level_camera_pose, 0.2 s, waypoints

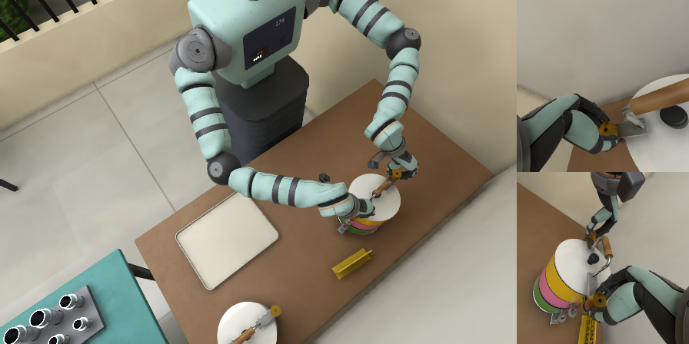R 231 813 246, 0 100 0, 100 0 6, 21, tips 13 23 105, 18 57 106, 3 56 105. L 371 812 365, 0 100 0, -95 0 32, 22, tips 13 -21 105, 18 -56 105, 3 -56 106. Base. Camera 1020, -5 90 43, 100 6 0
R558703311500600500600500506021t500500500i500500500m500500500 L593703341500600500405500532022t500500500i500500500m500500500 B500500500

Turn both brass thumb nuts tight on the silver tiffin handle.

R558703312499600500588501453005t502512497i500489497m500497498 L593703342500600499436500577004t501483496i500509498m501508498
